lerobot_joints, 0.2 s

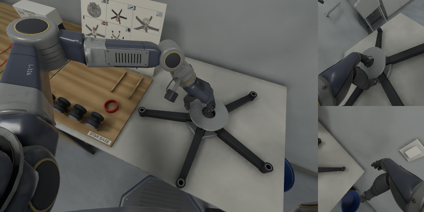R joints 75 86 -45 90 78 -98 8, 463 -428 314, 0 0 -100, 100 0 0, 96, tips 15 -12 123, 21 106 124, 4 106 125, -13 107 122, -28 104 102. L joints 18 89 -100 90 108 -47 -32, 409 -77 84, 0 0 -100, 9 100 0, 39, tips 15 -21 124, 23 -74 125, 7 -76 125, -10 -42 56, -22 -42 51. Torso joints 505. Base. Head 9 58. Camera 102 9 571, 52 8 -85, 16 -99 0
{"right_j1.pos": 75.3, "right_j2.pos": 86.1, "right_j3.pos": -45.4, "right_j4.pos": 90.4, "right_j5.pos": 77.9, "right_j6.pos": -98.0, "right_j7.pos": 8.0, "right_grip.pos": 100, "right_thumb_x.pos": 14.9, "right_thumb_y.pos": -12.0, "right_thumb_z.pos": 123.1, "right_index_x.pos": 21.1, "right_index_y.pos": 105.7, "right_index_z.pos": 124.2, "right_middle_x.pos": 4.0, "right_middle_y.pos": 106.3, "right_middle_z.pos": 125.3, "right_ring_x.pos": -12.5, "right_ring_y.pos": 106.7, "right_ring_z.pos": 121.6, "right_little_x.pos": -28.1, "right_little_y.pos": 104.4, "right_little_z.pos": 102.2, "left_j1.pos": 18.3, "left_j2.pos": 89.2, "left_j3.pos": -100.1, "left_j4.pos": 90.2, "left_j5.pos": 107.8, "left_j6.pos": -46.7, "left_j7.pos": -31.8, "left_grip.pos": 41, "left_thumb_x.pos": 15.0, "left_thumb_y.pos": -20.7, "left_thumb_z.pos": 124.1, "left_index_x.pos": 22.6, "left_index_y.pos": -74.2, "left_index_z.pos": 125.2, "left_middle_x.pos": 6.8, "left_middle_y.pos": -75.7, "left_middle_z.pos": 125.3, "left_ring_x.pos": -9.9, "left_ring_y.pos": -42.0, "left_ring_z.pos": 56.2, "left_little_x.pos": -21.9, "left_little_y.pos": -41.8, "left_little_z.pos": 50.8, "t1.pos": 504.9, "forward.pos": 0.0, "left.pos": 0.0, "turn_left.pos": 0.0, "pan.pos": 9.0, "tilt.pos": 58.0}

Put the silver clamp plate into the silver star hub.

{"right_j1.pos": 75.3, "right_j2.pos": 86.1, "right_j3.pos": -45.4, "right_j4.pos": 90.5, "right_j5.pos": 77.9, "right_j6.pos": -98.0, "right_j7.pos": 8.0, "right_grip.pos": 100, "right_thumb_x.pos": 14.9, "right_thumb_y.pos": -12.0, "right_thumb_z.pos": 123.1, "right_index_x.pos": 21.1, "right_index_y.pos": 105.6, "right_index_z.pos": 124.3, "right_middle_x.pos": 3.9, "right_middle_y.pos": 106.3, "right_middle_z.pos": 125.3, "right_ring_x.pos": -12.6, "right_ring_y.pos": 106.7, "right_ring_z.pos": 121.6, "right_little_x.pos": -28.2, "right_little_y.pos": 104.3, "right_little_z.pos": 102.2, "left_j1.pos": 18.2, "left_j2.pos": 88.5, "left_j3.pos": -100.4, "left_j4.pos": 89.9, "left_j5.pos": 107.5, "left_j6.pos": -46.4, "left_j7.pos": -32.3, "left_grip.pos": 26, "left_thumb_x.pos": 19.0, "left_thumb_y.pos": -59.8, "left_thumb_z.pos": 108.8, "left_index_x.pos": 21.3, "left_index_y.pos": -52.3, "left_index_z.pos": 119.1, "left_middle_x.pos": 5.8, "left_middle_y.pos": -53.7, "left_middle_z.pos": 117.8, "left_ring_x.pos": -9.9, "left_ring_y.pos": -42.2, "left_ring_z.pos": 56.1, "left_little_x.pos": -21.2, "left_little_y.pos": -41.0, "left_little_z.pos": 51.4, "t1.pos": 505.0, "forward.pos": 0.0, "left.pos": 0.0, "turn_left.pos": 0.0, "pan.pos": 9.1, "tilt.pos": 58.0}
